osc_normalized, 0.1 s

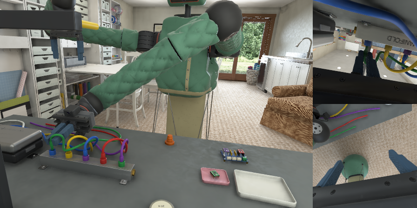R 651 -353 259, 0 0 -100, 0 -100 0, 110. L 939 -159 67, 97 12 -21, -12 99 0, 8. Camera 1301 242 316, -91 -30 -28, -33 94 4

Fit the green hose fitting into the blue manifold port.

[-0.003, 0.001, 0.002, 0.000, 0.000, 0.000, -1.00, -0.002, 0.002, -0.011, 0.000, 0.000, 0.000, 0.99]
